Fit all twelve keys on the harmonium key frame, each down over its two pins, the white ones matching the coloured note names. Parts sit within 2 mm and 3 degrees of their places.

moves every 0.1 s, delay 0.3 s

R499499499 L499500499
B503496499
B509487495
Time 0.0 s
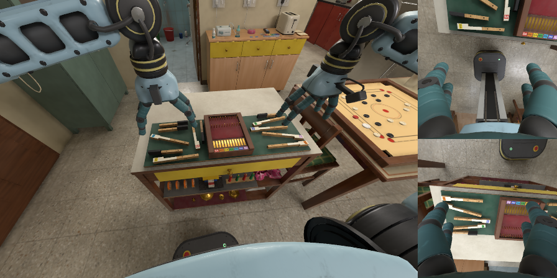C551 R573566329500600500402500480112t519434631i519566631m481566631r481434631e621531273 L476561316500600500598500520112t519566631i519434631m481434631r481566631e412520276

B518476491
R504502502 B526465487
B532457484
L504500502 B534452483
B534453483
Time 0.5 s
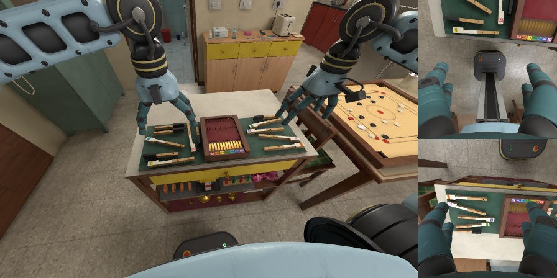C551 R574565330500600500402500480112t519434631i519566631m481566631r481434631e622531275 L477561317500600500598500520112t519566631i519434631m481434631r481566631e414520278

B531457484
B526465486
B518475491
B509487495
hold
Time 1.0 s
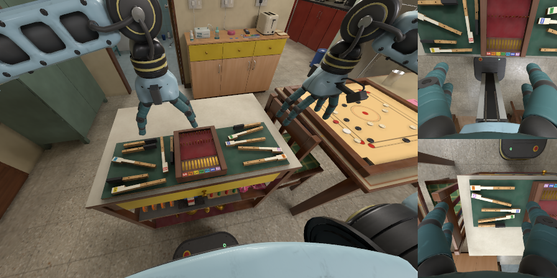C552 R573566329499600500402499480112t519434631i519566631m481566631r481434631e620531272 L476561316499600500598501520112t519566631i519434631m481434631r481566631e411519275

hold
hold
hold
hold
hold
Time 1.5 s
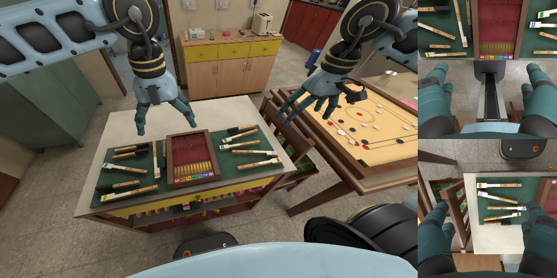C551 R573565329500600500402500480112t519434631i519566631m481566631r481434631e622531274 L476561316500600500598500520112t519566631i519434631m481434631r481566631e413520277

hold
hold
R498499498500497500500t500507500i500493500m500493500r500507500 L496499498500502500500t500493500i500507500m500507500r500493500
R499500500500492500500t500512500i500488500m500488500r500512500 L495500499500504500500t500488500i500512500m500512500r500488500
R498500502500480500500t500512500e499504505 L491500500500507500500t500488500i500512500m500512500r500488500
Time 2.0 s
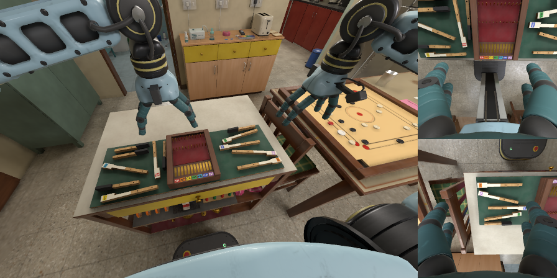C551 R573566329500600500402500480112t519434631i519566631m481566631r481434631e621531273 L476561316500600500598500520112t519566631i519434631m481434631r481566631e412520276

R497499502500467500500t500511500i500489500m500489500r500511500 L486500500500511500500t500489500i500511500m500511500r500489500
R495499502500454500500t500511500i500489500m500489500r500511500 L478500500500517500500t500489500i500511500m500511500r500489500
R494499503501445500500t500511500i500489500m500489500r500511500 L470501501500522500500t500489500i500511500m500511500r500489500
R493499504501439500500t500511500i500489500m500489500r500511500 L463505501500528500500t500489500i500511500m500511500r500489500
R493499505501437500500t500511500i500489500m500489500r500511500 L459510501500532500500t500489500i500511500m500511500r500489500
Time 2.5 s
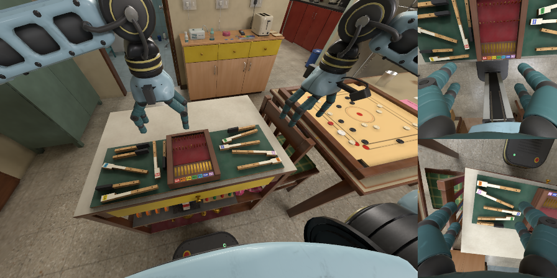C551 R573566330500600499414499449085t519450631i519551632m481551632r481449632e620532274 L472561316500600500600500508085t519550631i519449631m481449631r481551631e409521275

R493499505500436500500t500511500i500489500m500489500r500511500 L455515502500536500500t500489500i500511500m500511500r500489500
R494499505500436500500t500511500i500489500m500489500r500511500 L453519502500537500500t500489500i500511500m500511500r500489500
R494500504500436500500t500512500i500489500m500489500r500511500e495494506 L452524502500538500500t500488500i500512500m500512500r500488500
R494500504501436500500t500512499i500488499m500488499r500512499 L451529502500539500500t500488500i500512500m500512500r500488500
R494499504501436500500t500513499i500488499m500488499r500512499 L451532502500539500500t500487500i500512500m500512500r500488500
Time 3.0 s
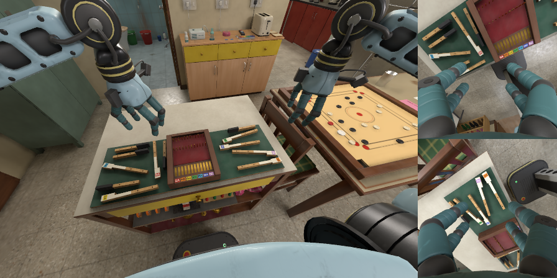C551 R570566332500600499487499401052t519467631i519536632m481536632r481464632e619531277 L456566318500600500593500463053t519533631i519464632m481464632r481536631e398528270

R494499504501436500500t500506500i500487500m500487500r500513500 L451534502501539500500t500494500i500512500m500512500r500488500e477518476
R494499505500436500500t500505500i500495500m500495500r500505500 L452535502501539501500t500495500i500506500m500506500r500494500e480517477
R494500505500436500500i500495500m500495500r500505500 L452535502501539501500i500503499m500503499r500497499
R494501505500436500500t500503499i500497499m500497499r500503499 L453535501500538501500t500494498i500506498m500506498r500494498
R494505504501436500500t500506498i500491497m500491497r500509497e496499506 L453534502500537500500t500499500i500503500m500503500r500497500
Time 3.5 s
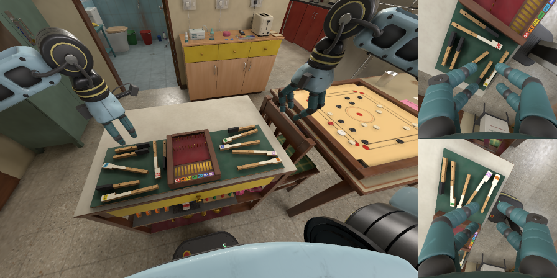C551 R568566335500600500572500430023t519481631i519520631m481520631r481480631e617530280 L435579319501600500559500419023t519519631i519480632m481480632r481520632e388537260

R494515504501436500500t500502499i500497499m500497499r500503499e497501505 L456534502500536500500i500502500m500502500r500498500
R494528504500436500500t500504499i500493498m500493498r500507498e499505504 L459535501501533500500
R495541505500436500500t500497501i500503501m500502501r500497501e500510505 L465535501501529501500t500501500
R495550505500436500500e501514505 L470535501501524501500
R495555505500436500500i500504502m500504502r500496502e500513506 L479534501500518501500
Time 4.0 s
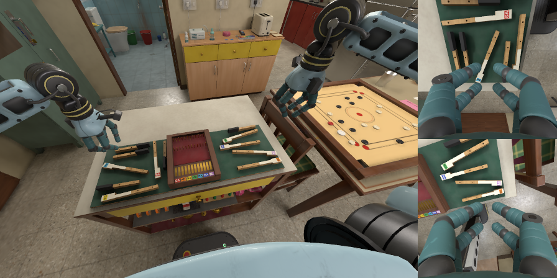C551 R566570337500600500599500515012t519486630i519514630m481514630r481486630e616530282 L417594321501600500510500400018t519517631i519483631m481483631r481517631e382544252

R495557504500436501500e499512506 L486535500500512501500
R495557504500438501500 L492534499
R496558504500443501500 L496533499501504500500
R497558503501455500500 L498531499
R498557502501468500500 L500528499
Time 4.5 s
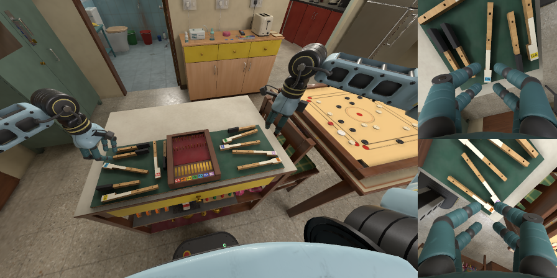C551 R563593340500600499547500588018t519483631i519517631m481517631r481483631e616535284 L408609321500600500484500401018t519517631i519483631m481483631r481517631e381548249

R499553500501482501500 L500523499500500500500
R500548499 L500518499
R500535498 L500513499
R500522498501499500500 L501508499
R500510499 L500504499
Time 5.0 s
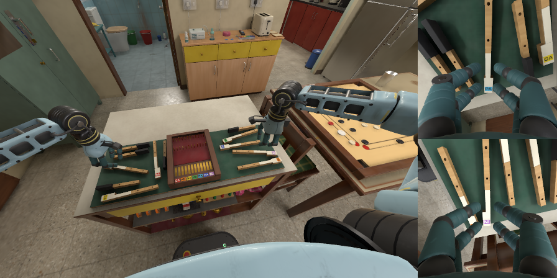C551 R562616341500600500504500600018t519483631i519517631m481517631r481483631e614541288 L407620321500600500483500402018t519517631i519483631m481483631r481517631e381552250

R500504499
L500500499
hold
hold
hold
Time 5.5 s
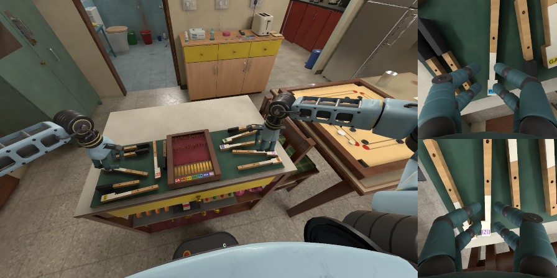C551 R562622341500600500503500600018t519483631i519517631m481517631r481483631e613542289 L407622321500600500483500401018t519517631i519483631m481483631r481517631e382553250

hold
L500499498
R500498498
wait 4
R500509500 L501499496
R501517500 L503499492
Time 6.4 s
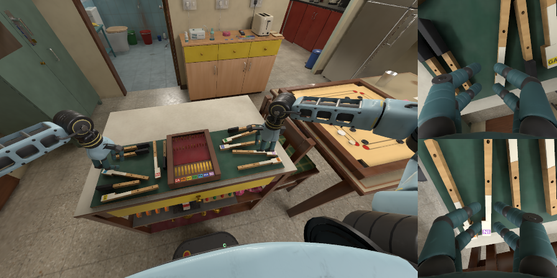C551 R562622341500600500503500600018t519483631i519517631m481517631r481483631e614542289 L407622321500600500483500401018t519517631i519483631m481483631r481517631e382553250

R501524500 L506499485
R501524499 L508500480
R500519499500500500500 L508500480
R500513499t500504501i500495500m500495500r500505500 L506500484500499500500
hold
Rt500504500
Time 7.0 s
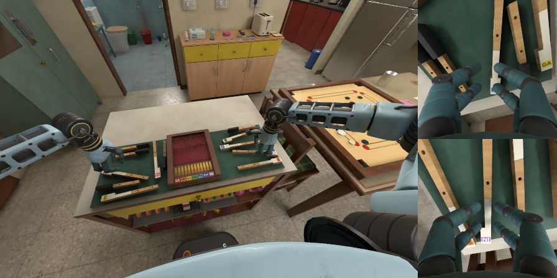C551 R562630341500600500503500600018t519483631i519517631m481517631r481483631e612544291 L409622316500600500483500401018t519517631i519483631m481483631r481517631e380552246

Rt500505498i500492497m500492497r500508497 L501499498
Rt500501500i500499500m500499500r500502500
Rt500501500i500499500m500499500
Rr500501500
R499494499
R497486498500502500500i500498499
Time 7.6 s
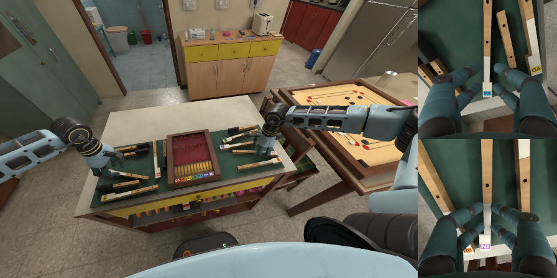C551 R562632341500600500503500600009t519487631i519513631m481513631r481487631e612545292 L410622313500600500484500401018t519517631i519483631m481483631r481517631e379552244

R488469497500508500500m500498499r500502499
R475456496500516500500t500502500i500497499
R455456494500528500500m500497499
R438465491500539500500r500502499
R425480489500547500500t500502499
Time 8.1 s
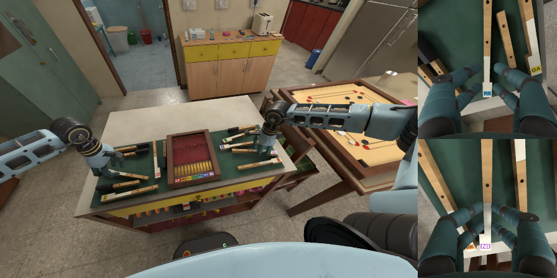C551 R560626341500600500508500600010t519487631i519513631m481513632r481487631e612543291 L410622313500600500484500401018t519517631i519483631m481483631r481517631e379552244

R419491488500552500500i500497499e446486539
R416497488500554501500m500497499r500503499
R417499488500554501500i500496499
R423500488500550501500t500502499
R433500489500543501500
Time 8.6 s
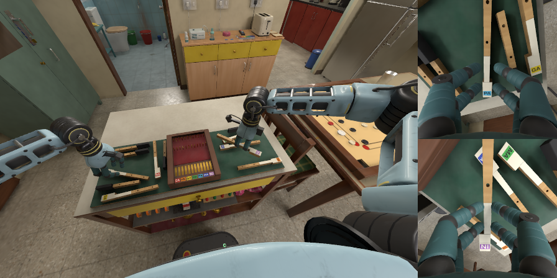C551 R533615337501600500563499578009t519488631i519513631m481513631r481487631e594537305 L410622313500600500484500401018t519517631i519483631m481483631r481517631e380552244

R452500492500531501500
R470500495501520501500
R486500497r500504499
Rm500496499
R500500499500501501500i500496498
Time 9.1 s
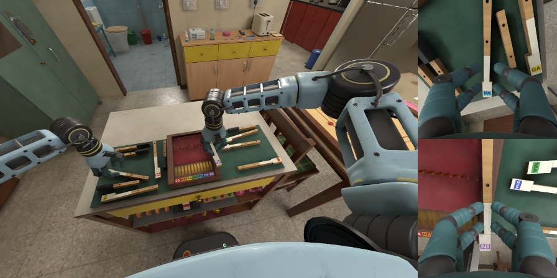C551 R505615333501600499596499526009t519488631i519513631m481513631r481487631e574536313 L410622313500600500484500401018t519517631i519483631m481483631r481517631e380552244

hold
Ri500495498
Rm500496498
hold
hold
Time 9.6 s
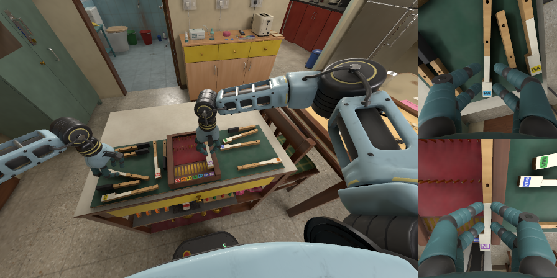C551 R502615333500600500598500521009t519488631i519513631m481512631r481487631e572536313 L410622313500600500484500401018t519517631i519483631m481483631r481517631e380552244

hold
R502499500t500503499
Rr500504499
hold
R501500499
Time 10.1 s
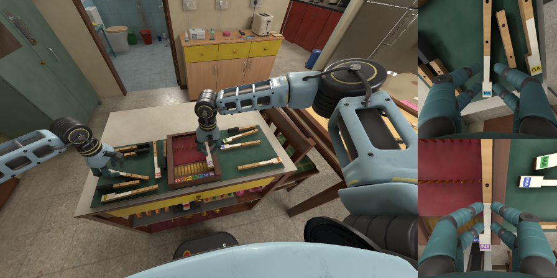C551 R502615333500600500598500521009t519488631i519512631m481512631r481487631e573536313 L410622313500600500484500401018t519517631i519483631m481483631r481517631e380552244

Rm500496499r500505498
Ri500495499
hold
R501500499
R501501499
R501504499m500495498
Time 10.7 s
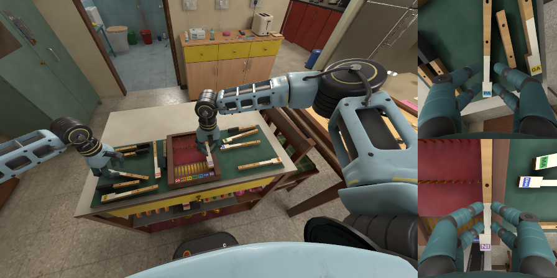C551 R503615333500600500598500521009t519488631i519512631m481513631r481488631e573537313 L410622313500600500484500401018t519517631i519483631m481483631r481517631e380552244

R501507499i500495498
R501510499
R501511499
R501512499t500504499
R501510499t500495499i500503498m500503499r500496498
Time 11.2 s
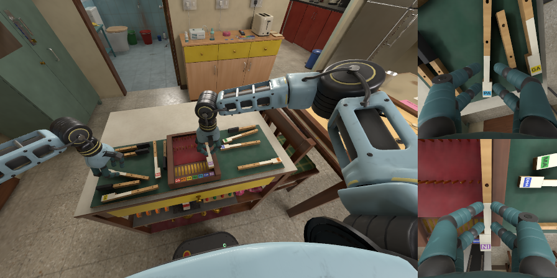C551 R503617333500600500598500521008t519488631i519512631m481513631r481488631e572538313 L410622313500600500484500401018t519517631i519483631m481483631r481517631e380552244

Rt500494499i500505498m500504499r500495498
Rt500493499i500506498m500506499r500494498
Rt500496500i500505500m500505500r500495500
Rt500498501i500504501m500506501r500497501
Rm500505501r500498502
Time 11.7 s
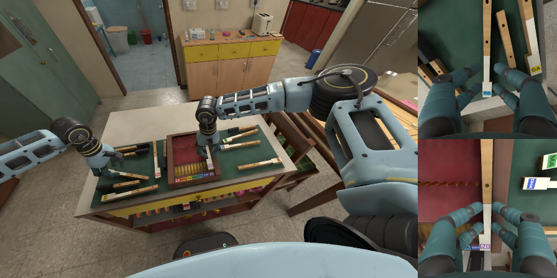C551 R503621333500600500598500521015t519484630i519515630m481514630r481485630e572539314 L410622313500600500484500401018t519517631i519483631m481483631r481517631e380552244

Ri500502502m500505502
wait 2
Ri500502501m500503501
hold
Ri500503501
Rm500502501
hold
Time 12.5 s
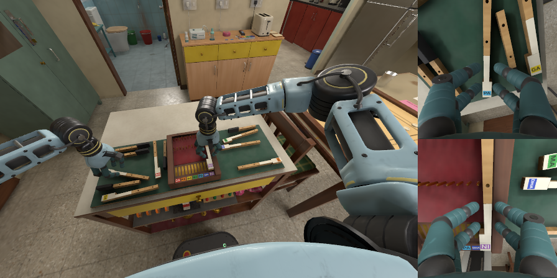C551 R503621333500600500598500521022t519480631i519519631m481520631r481480631e572539314 L410622313500600500484500401018t519517631i519483631m481483631r481517631e380552244

R501500499i500501501m500501501r500501500
R501495500t500504499i500494499m500494499r500507498
R502490502t500509498i500487496m500487496r500513496e500493499
R502483510t500513495i500481492m500481492r500519492
R503480519500500499500t500499501i500503501m500501501r500498501
R503485530i500508503
R503494536501500498500
R503501531
R503503522m500502500
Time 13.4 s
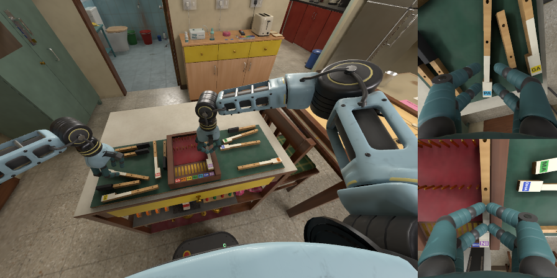C551 R503616338501600500598499521004t519488629i519508628m481509628r481491628e571537314 L410622313500600500484500401018t519517631i519483631m481483631r481517631e380552244

R502507511
R502512504
R501515500
R501516499
R502517499
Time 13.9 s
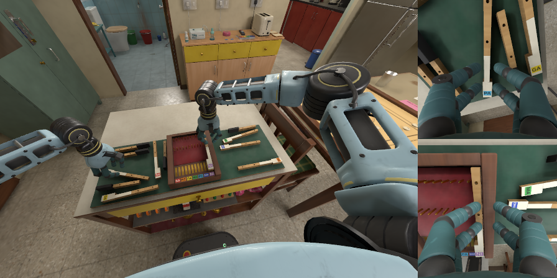C551 R504616348502600500598498521017t519483631i519516631m481517631r481484631e568539314 L410622313500600500484500401018t519517631i519483631m481483631r481517631e380552244

R503516500
L501500501
Rt500497501
R503504499t500496502r500498502
R504500499
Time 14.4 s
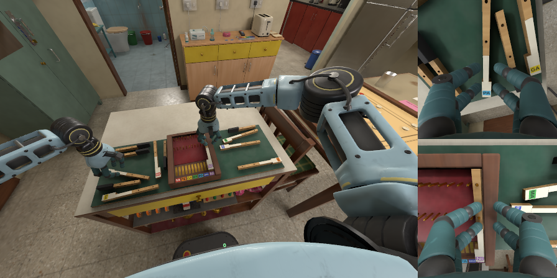C551 R503620349501600501598499521015t519485630i519517631m481517631r481484630e568541315 L410623314500600500484500401018t519517631i519483631m481483631r481517631e380553245

R505497500500503498500
R507495500500507499500t500496501
R515494500500517499500
R524495500501528500500t499500500
R535501501501541500500t500502499r500501499
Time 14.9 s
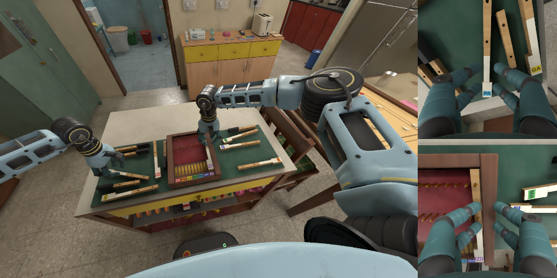C551 R504619348502600500598498519018t519482632i519517631m481517631r481482632e568540314 L410623314500600500484500401018t519517631i519483631m481483631r481517631e380552244

R543507503501551501500e530496493
R547511504501557501500
R549512504500559501500t500501500
R549508503500559501500
R548504503500558501500
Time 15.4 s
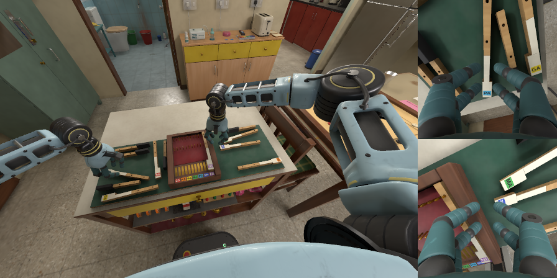C551 R516620349502600501595499469018t519482631i519517631m481517631r481483631e579539312 L410622313500600500484500401018t519517631i519483631m481483631r481517631e380552244

R543501503500553501500
R536500502500545500500e521497489
R525499502500532500500
R515499501500519500500
R507500500500509500500
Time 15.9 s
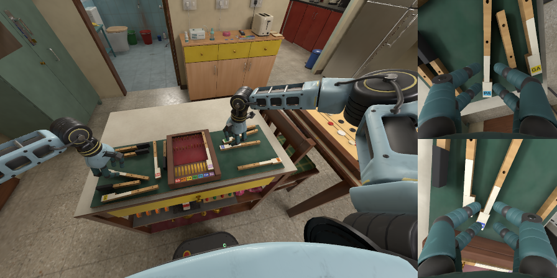C551 R535623351500600500542500409018t518483631i519517631m481517631r481483631e592539306 L410622313500600500484500401018t519517631i519483631m481483631r481517631e379552244

R503500499
hold
hold
hold
hold
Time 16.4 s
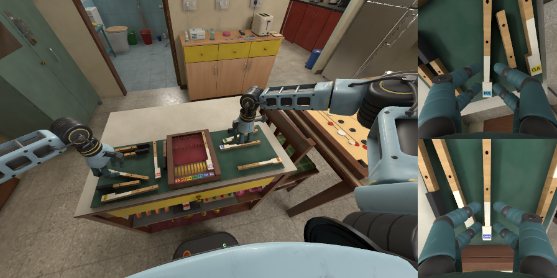C551 R540623351500600500519500402018t518483631i519517631m481517631r481483631e595538305 L410623313500600500484500401018t519517631i519483631m481483631r481517631e380552244

hold
R500499499
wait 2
R496501498
R493504497
R494510498
R497515498
R499520499
R500522499500500500500
